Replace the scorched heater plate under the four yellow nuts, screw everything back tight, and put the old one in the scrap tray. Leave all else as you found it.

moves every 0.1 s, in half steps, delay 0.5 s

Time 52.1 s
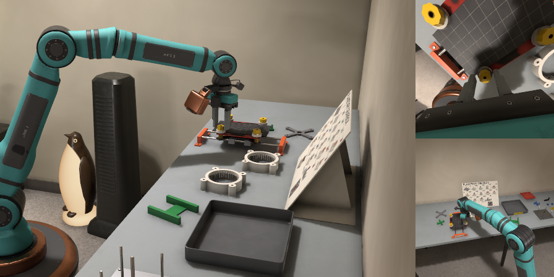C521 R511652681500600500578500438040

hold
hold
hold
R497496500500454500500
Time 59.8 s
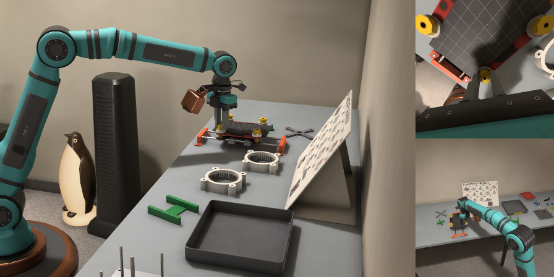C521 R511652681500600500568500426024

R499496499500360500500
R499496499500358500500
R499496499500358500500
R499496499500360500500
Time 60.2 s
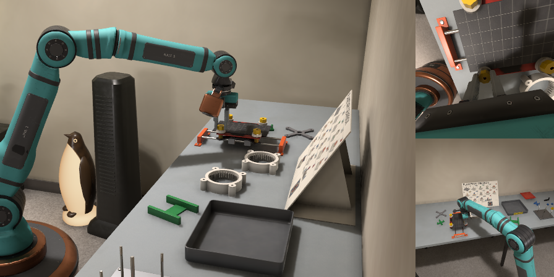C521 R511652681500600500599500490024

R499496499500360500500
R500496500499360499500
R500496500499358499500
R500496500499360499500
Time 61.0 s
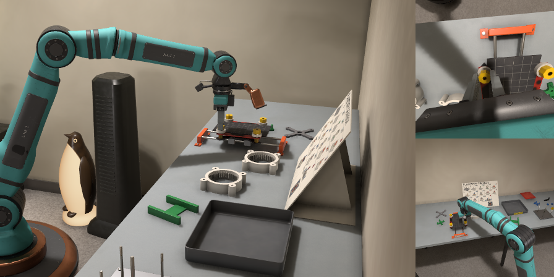C521 R511652680500600500501500600024

R499496501500360500500
R499496501500360500500
R499496501501360499500
R499496501500358500500
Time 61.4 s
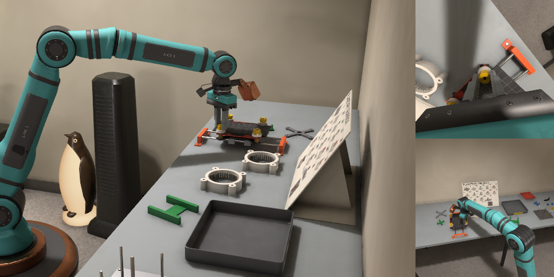C521 R511652680500600500427500568024

R499496501500360500500
R499496501500360500500
R497496500500360500500
R497496500500364500500
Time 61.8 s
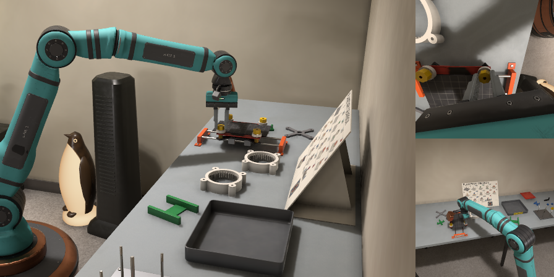C521 R511652680500600500400500492024

R497496500500394500500
R497496500500430500500
hold
R497496500500488500510
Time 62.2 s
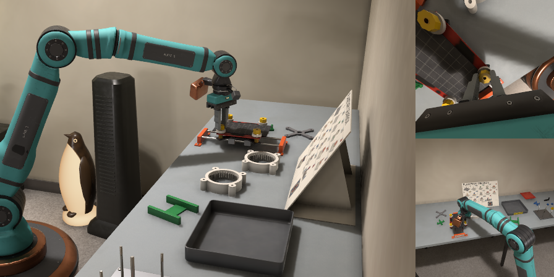C521 R511652680500600500438500421024

hold
hold
hold
R500498500500508500500
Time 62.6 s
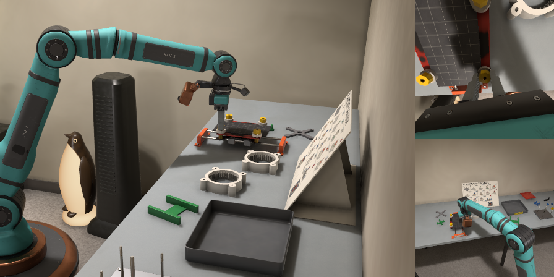C521 R511652680500600500493500400024

R500498500500544500500
R497498500500588500500
R497498500500622500500
R497498500501634499500
R499498499501636499500
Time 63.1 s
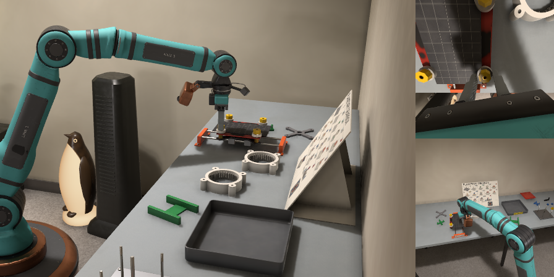C521 R511651681500600500496500400034

R499498499501636499500
R499496499500636500500
R497496500500636500500
R497496500500636500500
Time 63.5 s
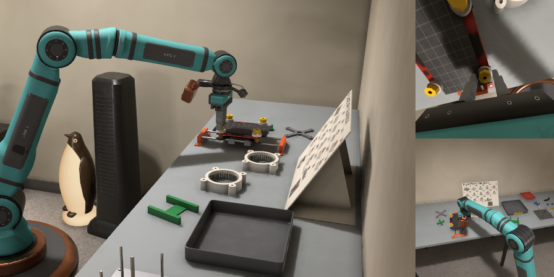C521 R511652681500600500457500410034

R497498500501636499500
R499498499501636499500
R499498499500636497500
R499496499499636499500
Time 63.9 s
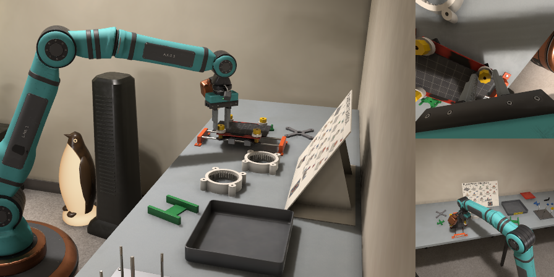C521 R511652680500600500405500468034

R499496501499636499500
R499496501500636500500
R499498501500636500500
R499498499500636500500
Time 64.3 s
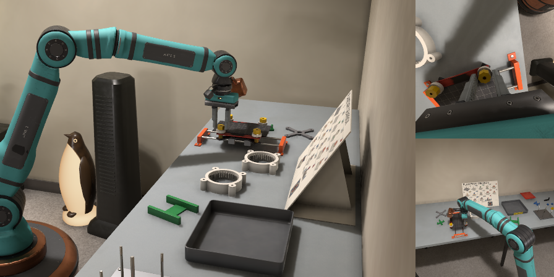C521 R511652680500600500411500546034

R499498499500636500500
R499498499499636499500
R497498500499636499500
R497498500500636500500
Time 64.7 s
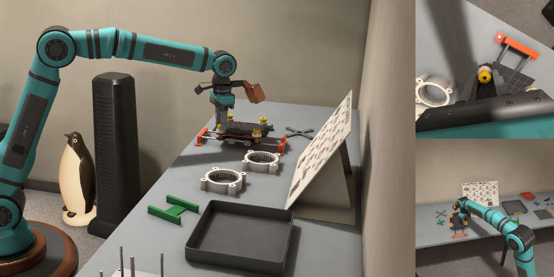C521 R511651681500600500472500596034

R497496500500636500500
R499496499500636500500
R497496500499636501500
R499498501500636500500
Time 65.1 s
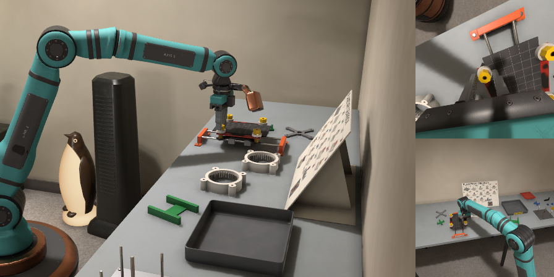C521 R511652680500600500550500587034

R499498501501636501500
R500498500500634500500
R499498499501604501500
R499498499500560500486
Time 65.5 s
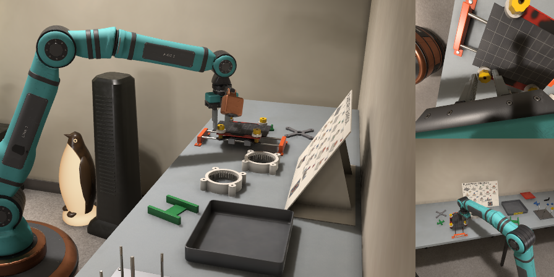C521 R511651680500600500597500524034

hold
R497496500500504500500
hold
hold
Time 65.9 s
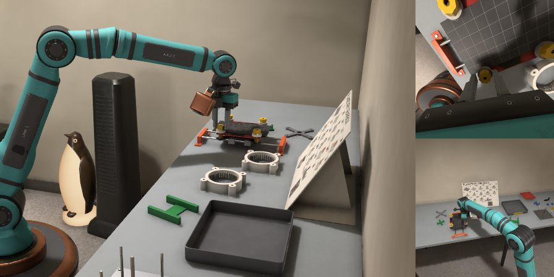C521 R511651681500600500585500447034

R497496500500500500494
hold
hold
hold
R497496500500454500500
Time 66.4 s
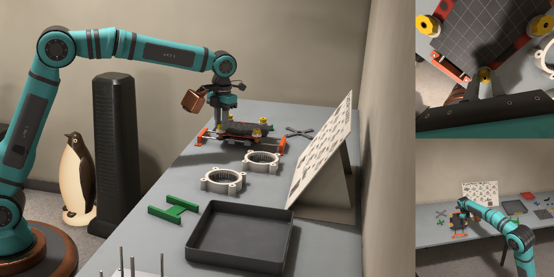C521 R511652681500600500568500426024

R497496500500408500500
R497496500500368500500
R497496500500360500500
R499496499500358500500
R499496499500360500500
R499496499500360500500
R499496499500360500500
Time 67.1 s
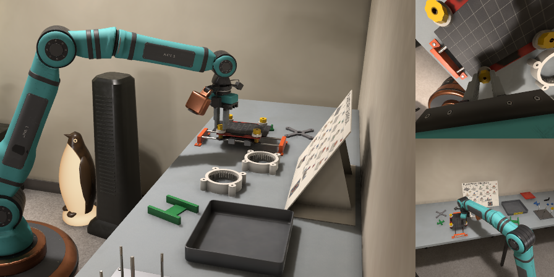C521 R511652681500600500587500450024

R499496499499360499500
R499496499499360499500
R499496499499360499500
R500496500499358499500
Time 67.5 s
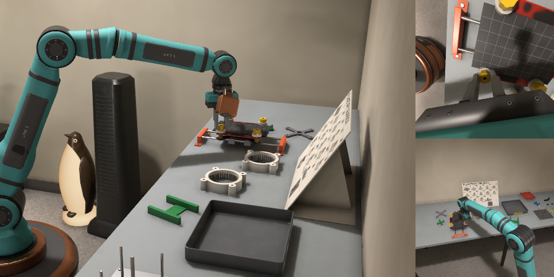C521 R511652681500600500595500531024

R500496500499358499500
R500496500500358500500
R500496500501360499500
R500496500501360499500
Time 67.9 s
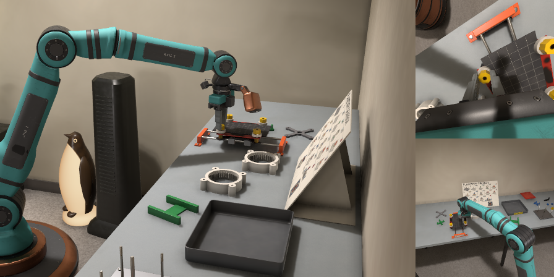C521 R511652680500600500542500591024

R500496500501360499500
R499496501501360499500
R499496501501360499500
R499496501501360499500
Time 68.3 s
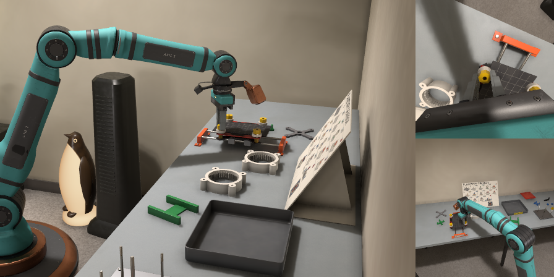C521 R511652680500600500460500592024

R499496501501358499500
R499496501501358499500
R499496501500360500500
R499496501500360500500
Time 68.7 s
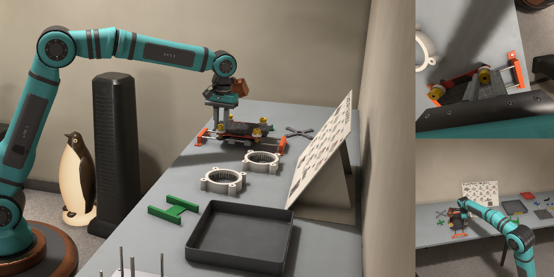C521 R511651680500600500406500533024

R497496500500360500500
R497496500501364501500
R497496500500394500500
R497496500500432500500
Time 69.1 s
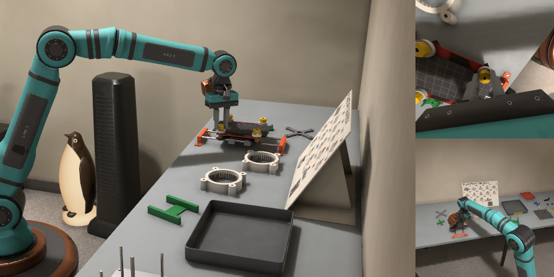C521 R511651680500600500412500452024

R497496500500468500500
R497496500500488500510
hold
hold
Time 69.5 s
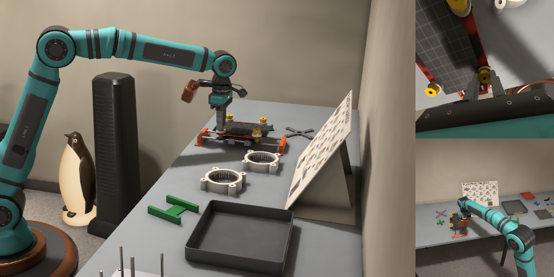C521 R511651680500600500475500403024

hold
R500498500501506501500
R500498500501544501500
R499498499500588500500
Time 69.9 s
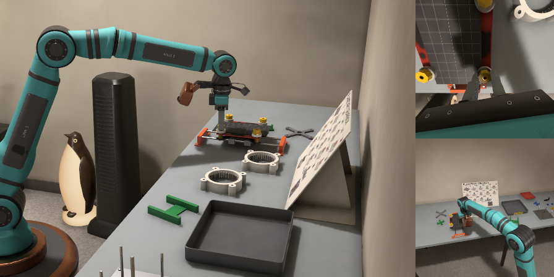C521 R511651680500600500496500400034

R497498500500622500500
R497496500500634500500
R497496500500636500500
R499496499500636500500
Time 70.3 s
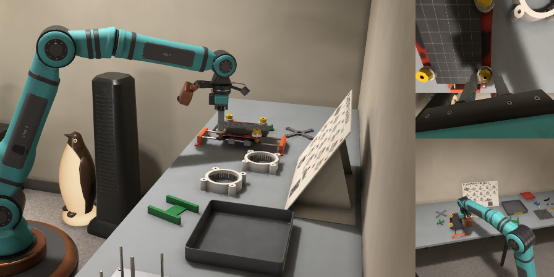C521 R511651681500600500494500400034

R499498499500636500500
R499498499501636499500
R497498500501636499500
R497496500500636497500
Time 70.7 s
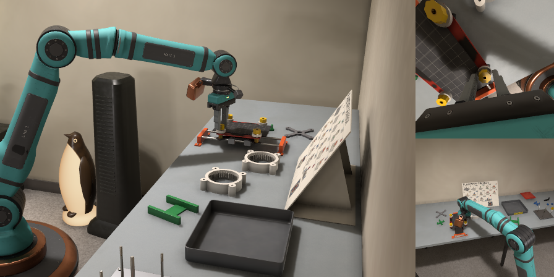C521 R511651681500600500433500426034

R497496500499636499500
R500498500500636500500
R500498500500636500500
R499498499500636500500
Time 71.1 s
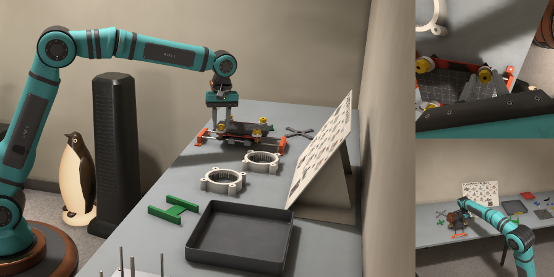C521 R511651680500600500400500497034

R497496500499636499500
R497496500499636499500
R497496500499636499500
R497498500500636500500
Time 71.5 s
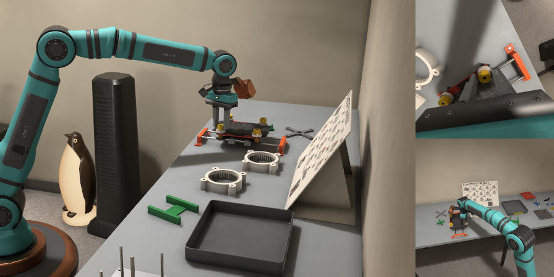C521 R511651680500600500429500570034

R497498500500636500500
R500498500500636500500
R500498500500636500500
R500498500500636500500
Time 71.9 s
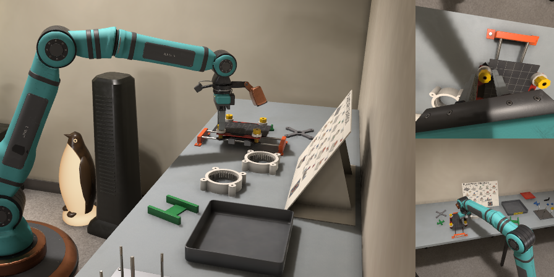C521 R511651680500600500501500600034

R497498500500636500500
R497496500499636501500
R497496500499636501500
R499498499499636501500
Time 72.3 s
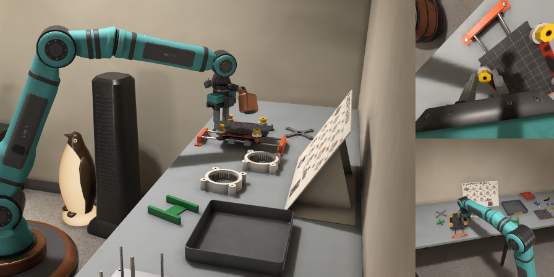C521 R511651680500600500573500568034

R499498499500636500500
R499498499500604500500
R497496500500560500486
hold
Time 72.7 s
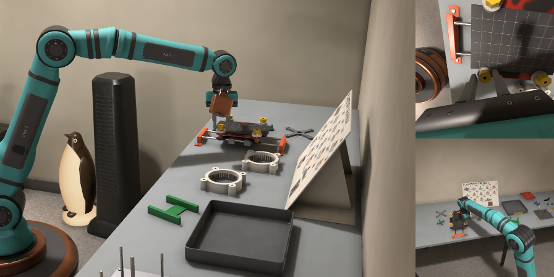C521 R511651681500600500600500495034

R499498501500504500500
hold
R499498501500500500494
hold
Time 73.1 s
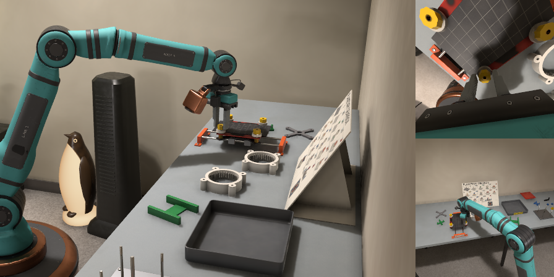C521 R511651680500600500571500430032

hold
R497498500500454500500
R497498500501408501500
R497498500501372501500
R497498500500362500500
R497496500500362500500
R497496500500362500500
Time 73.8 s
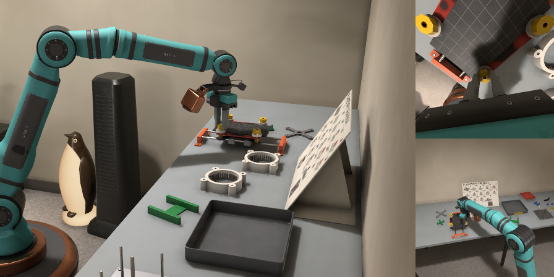C521 R511651680500600500568500427024

R497496500500362500500
R497496500500362500500
R497496500500362500500
R497496500500362500500
